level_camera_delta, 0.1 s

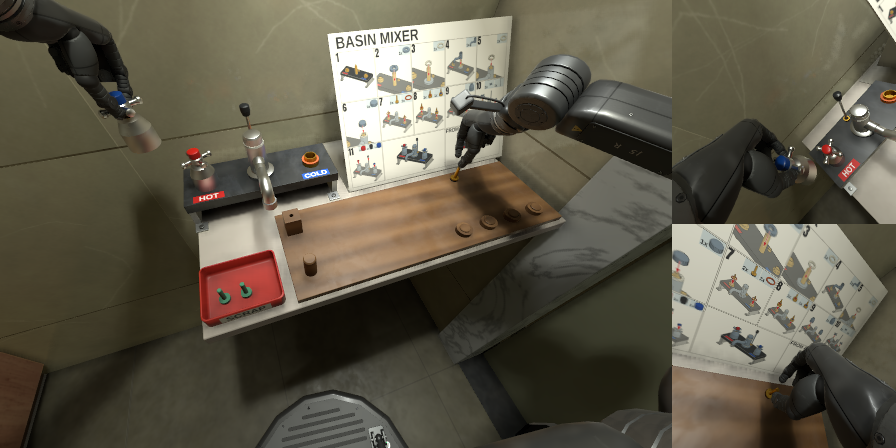R 276 360 482, 0 100 5, 3 -5 100, 7, tips 16 31 124, 16 63 125, 6 44 74, -10 40 66, -21 39 59. L -309 201 385, 0 100 0, 8 0 -100, 9, tips 16 -29 124, 15 -61 125, 7 -45 63, -10 -43 56, -22 -42 51. Base. Head -11 46. Camera 1327, 1 78 63, 100 -2 0

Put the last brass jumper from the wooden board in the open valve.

R513500511501501500501t500500500i500501500m500500500r500500499l500500500 L500499500500500500491t501479493i504521492m500500500r500501500l500500500 B500500500
